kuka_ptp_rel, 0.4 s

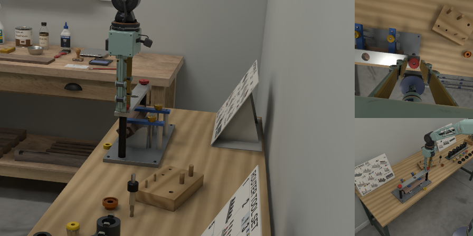R joints 19 23 100 0 56 5, 707 -235 1059, 0 0 -100, -41 -91 0, 49. Torso joints 13. Camera 386 -1909 1558, 28 91 -30, 96 -27 6

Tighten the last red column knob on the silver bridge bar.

PTP_REL {A1 0.05, A2 0.01, A3 -0.01, A4 0.18, A5 0.00, A6 -25.02}
GRIP(8.6)
